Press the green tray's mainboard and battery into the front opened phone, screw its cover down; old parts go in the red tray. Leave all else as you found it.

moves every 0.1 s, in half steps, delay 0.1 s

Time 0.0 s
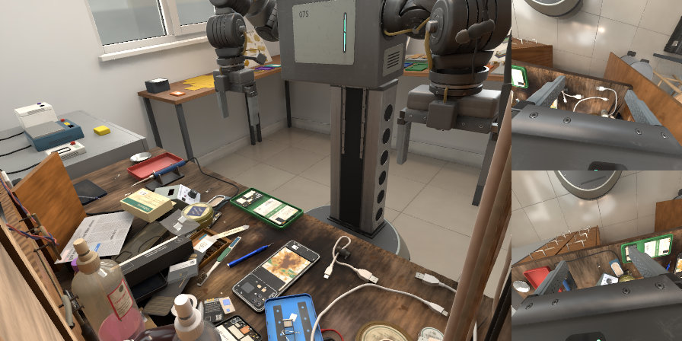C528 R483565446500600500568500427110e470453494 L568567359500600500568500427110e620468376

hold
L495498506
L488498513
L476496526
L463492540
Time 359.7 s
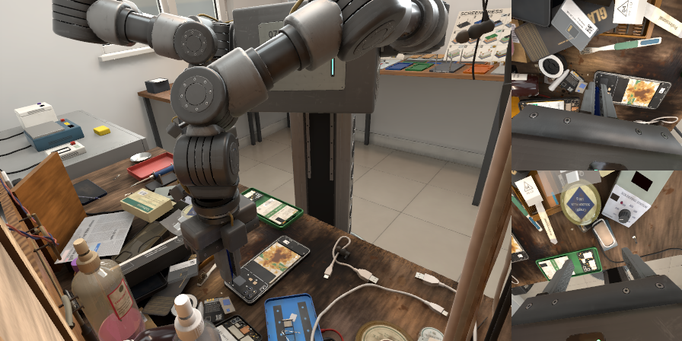C528 R471586409500600500432500573088e416493419 L479598343499600500576501565008e534504366

L500506500500408500500
L500506500500392500500
L500506500501388501500
L500506500501386501500
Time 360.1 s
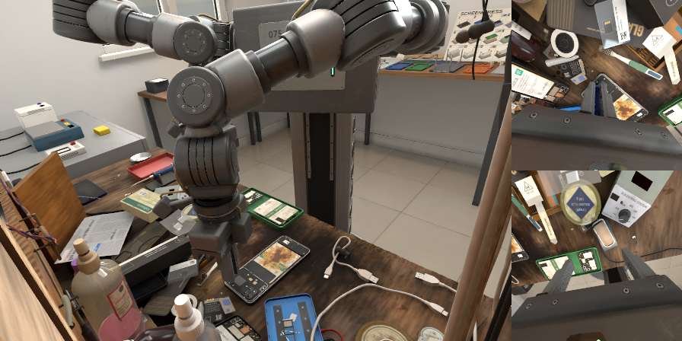C528 R471586409500600500432500573088e416493419 L479598343499600499523501597009e534508365

L501506501501386499500e499516499
L501506501501388499500
L501506501500390500500e497504503
L501506501500388500500e499498501
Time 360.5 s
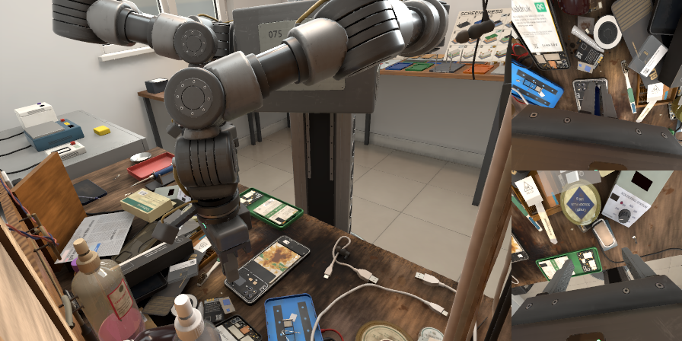C528 R471586409500600500432500573088e416493419 L479598343499600500447500585008e534512364

L500506500501386499500
L500506500501386499500e494508503
L500506500500394500500e499498501
L501506501500432500500
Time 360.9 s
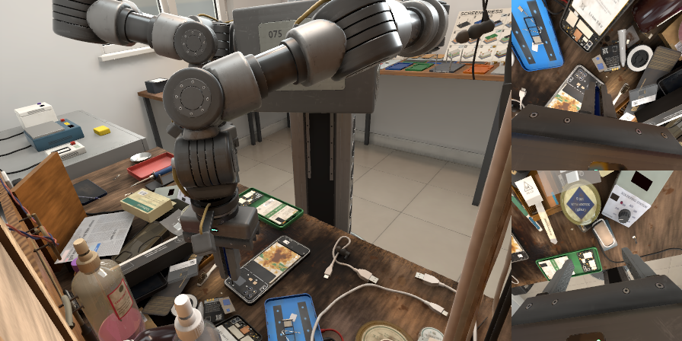C528 R471586409500600500432500573088e416493419 L479598343500600500402500522008e534512365

L501506501500472500500
hold
hold
L500506500501452499500e496506502
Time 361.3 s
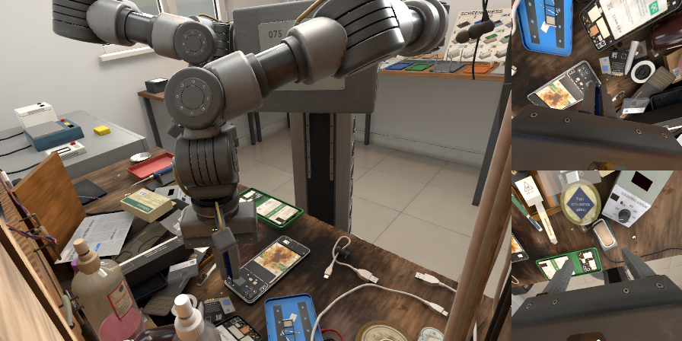C528 R471586409500600500432500573088e416493419 L479598343500600499400500501008e534511365

L500506500501406499500e493504505
L500506500501384499500e496504502
L500506500500382500500e500502500
L500506500500380500500e500502500
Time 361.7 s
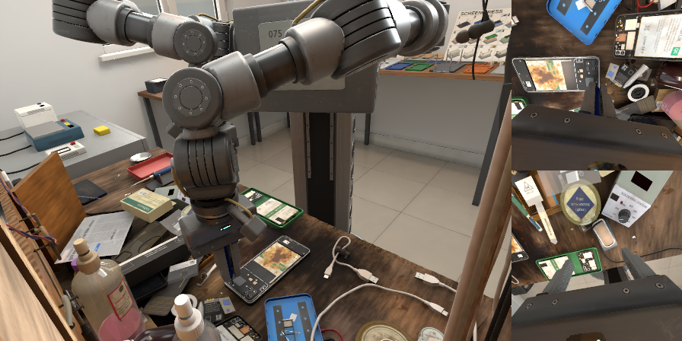C528 R471586409500600500432500573088e416493419 L479598343500600500418500443008e533511365

L500506500500380500500e501502499
L500506500501380499500e497504500
L500506500501380499500e499504499
L500506500500380500500e503504497
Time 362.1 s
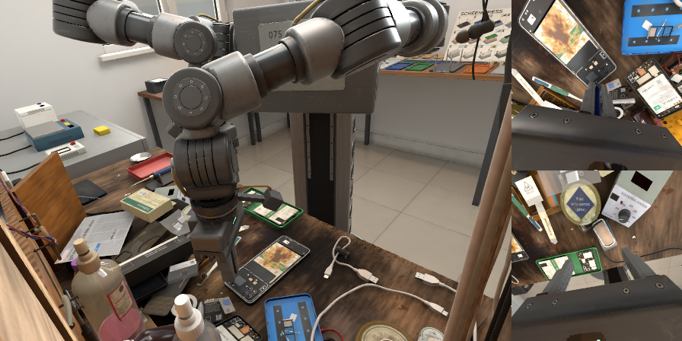C528 R471586409500600500432500573088e416493419 L479598343500600500499500400008e533511365

L501506501500380500500e504508496
L501506501500380500500e503504497
L500506500501388501500
L500506500500426500500
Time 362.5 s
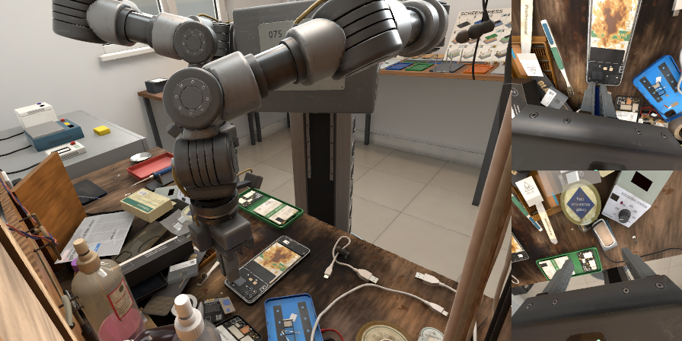C528 R471586409500600500432500573088e416493419 L479598343500600500566500425008e534512365

hold
L500506500501494499500
hold
hold
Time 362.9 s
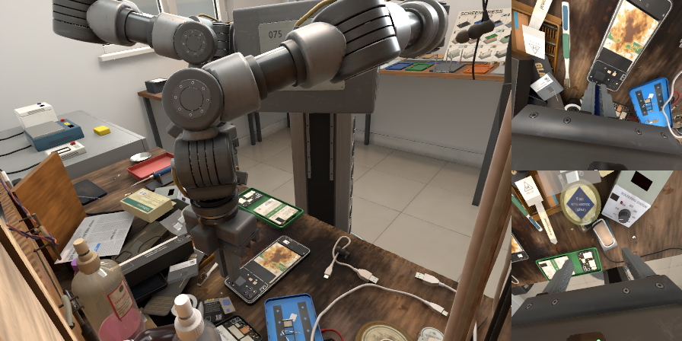C528 R471586409500600500432500573088e416493419 L479598343500600500581500442008e533513365

hold
L501502501
L500500500500508500500
L500498500500546500500
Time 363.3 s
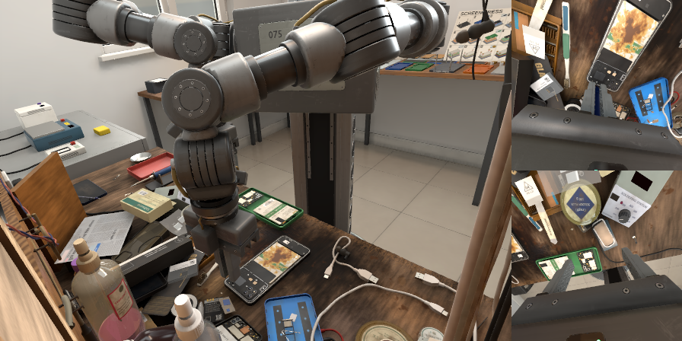C528 R471586409500600500432500573088e416493419 L479598343500600500581500442008e533513365

L500498500500590500500
L500498500500614500500e497470506
L500500500500616500500
L500500500500616500500
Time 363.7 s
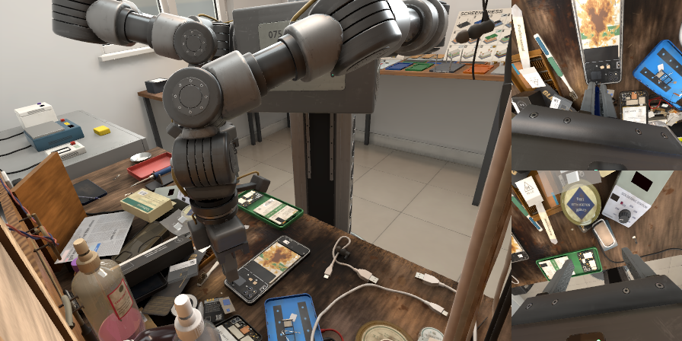C528 R471586409500600500432500573088e416493419 L479598343501600500531500405008e533510366

L501500501500618500500
L500498500500618500500e501490501
L500498500500618500500e500500500
L500500500500620500500e501502499
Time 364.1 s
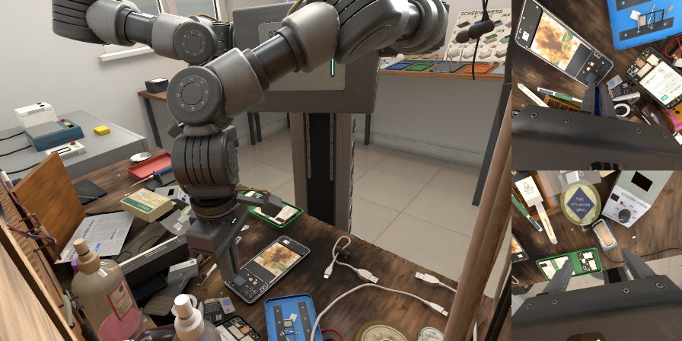C528 R471586409500600500432500573088e416493419 L479598343501600500451500413008e533505367

L500500500500620500500e500498500
L500500500500618500500e500498500
L500500500500618500500e500498500
L501500501500618500500e503504497
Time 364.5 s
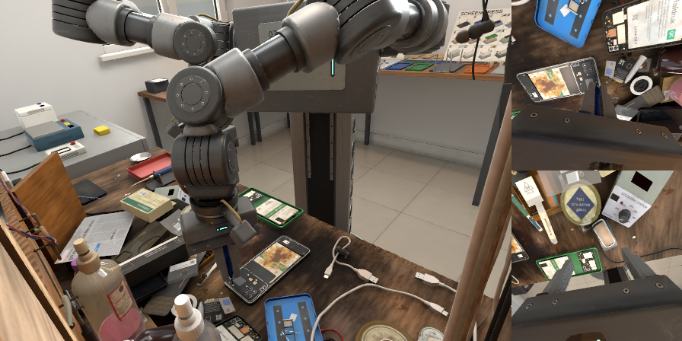C528 R471586409500600500432500573088e416493419 L479598343501600500402501479008e533505367

L500500500500618500500
L500500500500620500500e504496498
L500498500500620500500e501500499
L501500501500618500500e504504496
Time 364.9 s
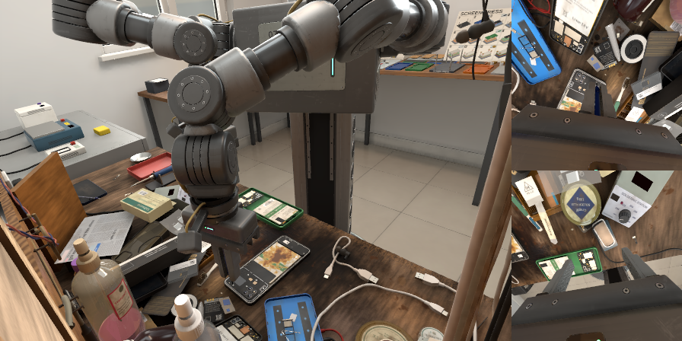C528 R471586409500600500432500573088e416493419 L479598343500600499426501568008e533505366

L501500499500618500500e501500499
L500500500500618500500e500500500
L500500500500620500500e500498500
L500500500500618500500e501500499
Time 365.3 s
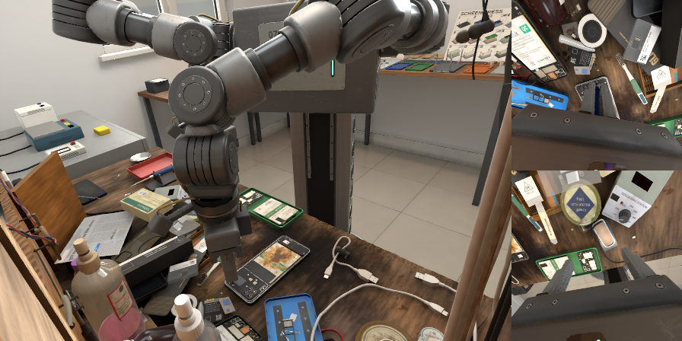C528 R471586409500600500432500573088e416493419 L479598343500600499502501600008e533505366

L500500500500618500500e501502499
L500500500500618500500e501502499
L500500500500610500500e500500500
L500502500500572500500
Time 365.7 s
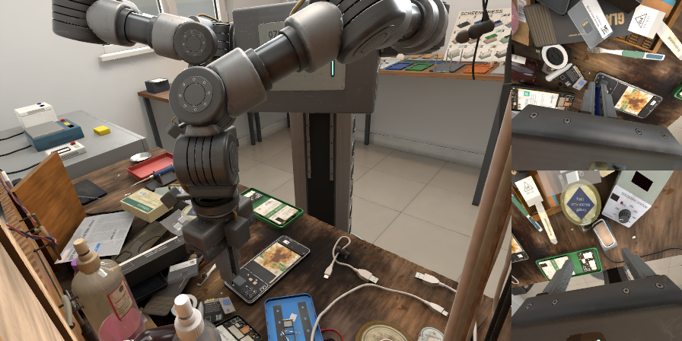C528 R471586409500600500432500573088e416493419 L479598343499600499568501573008e534505366

L501504501501530499500
hold
hold
L500504500500490500500
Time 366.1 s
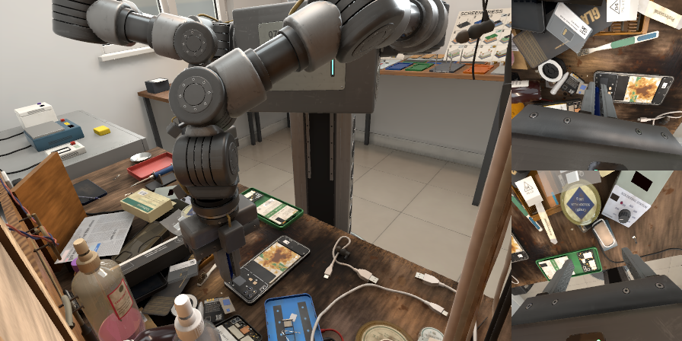C528 R471586409500600500432500573088e416493419 L479598343500600500583500556008e533505366

L500504500500482500500
L501504501500478500500
L501506501500470500500
L500506500500440500500
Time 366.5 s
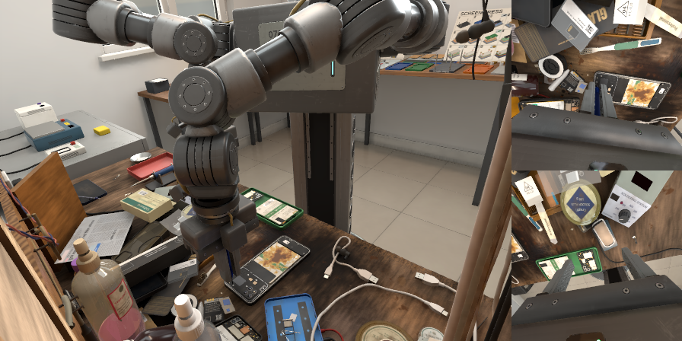C528 R471586409500600500432500573088e416493419 L479598343500600500574501568008e534506366

L500506500500408500500
L500506500501392501500
L500506500501388501500
L500506500500386500500e501520496
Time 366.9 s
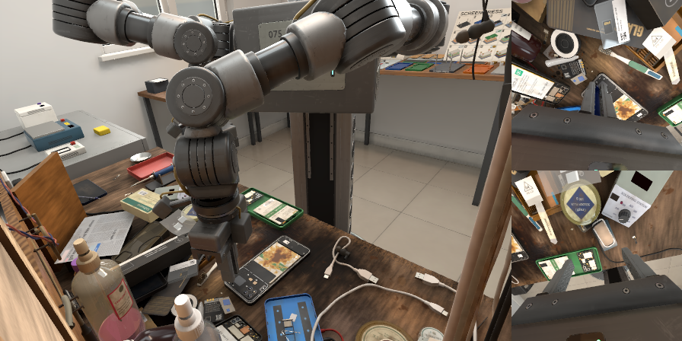C528 R471586409500600500432500573088e416493419 L479598343499600500514500599008e534510365

L500504500500386500500e500508500
L500506500500388500500e500502500
L501506501500388500500
L500506500500386500500e496508502
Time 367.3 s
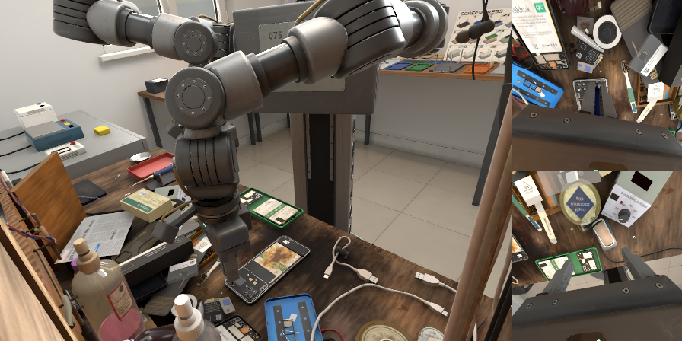C528 R471586409500600500432500573088e416493419 L479598343500600499447500585008e534511365

L500506500501386499500e494500503
L500506500501388499500e494500503
L500504500500394500500
L500506500500430500500e503504497
